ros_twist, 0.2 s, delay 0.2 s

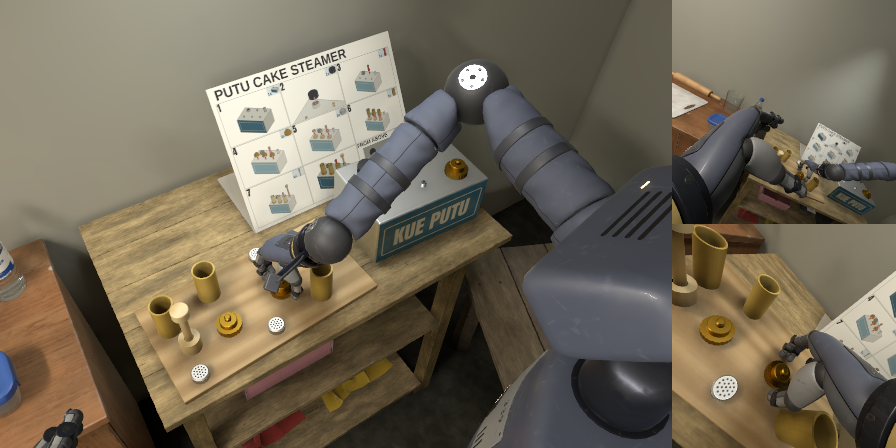R 552 -104 34, 0 0 -100, 99 -10 0, 56, tips 15 11 124, 24 82 125, 6 83 126, -10 40 66, -22 39 59. L 349 292 401, 22 -92 -32, -97 -18 -15, 96, tips 15 12 123, 21 -106 124, 4 -106 125, -13 -107 122, -28 -104 102. Camera 133 315 859, 38 -54 -75, -80 -59 2

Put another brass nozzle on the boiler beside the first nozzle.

right_twist: {linear: {x: 0.000, y: 0.000, z: 0.000}, angular: {x: 0.00, y: 0.00, z: 0.00}}
right_gripper: {position: 0.040}
right_thumb: {thumb_x: 0.001, thumb_y: 0.015, thumb_z: 0.000}
right_index: {index_x: 0.000, index_y: -0.022, index_z: 0.000}
right_middle: {middle_x: 0.000, middle_y: -0.027, middle_z: 0.000}
right_ring: {ring_x: 0.000, ring_y: 0.000, ring_z: 0.000}
right_little: {little_x: 0.000, little_y: 0.000, little_z: 0.000}
left_twist: {linear: {x: 0.000, y: 0.000, z: 0.000}, angular: {x: 0.00, y: 0.00, z: 0.00}}
left_gripper: {position: 0.096}
left_thumb: {thumb_x: 0.000, thumb_y: 0.000, thumb_z: 0.000}
left_index: {index_x: 0.000, index_y: 0.000, index_z: 0.000}
left_middle: {middle_x: 0.000, middle_y: 0.000, middle_z: 0.000}
left_ring: {ring_x: 0.000, ring_y: 0.000, ring_z: 0.000}
left_little: {little_x: 0.000, little_y: 0.000, little_z: 0.000}
